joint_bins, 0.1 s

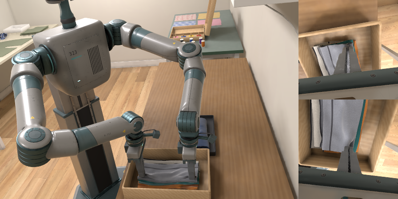R joints 75 29 -100 110 71 -79 48, 517 -94 58, 0 0 -100, 59 -81 0, 2. L joints 82 10 -107 69 89 -70 95, 685 26 58, 0 0 -100, 58 -81 0, 7. Torso joints 785. Base. Camera 1221 -589 895, -66 56 -50, 70 71 -13

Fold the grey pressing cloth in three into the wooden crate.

128 129 128 128 128 128 127 43 128 127 128 126 128 128 127 43 128 128 128 128
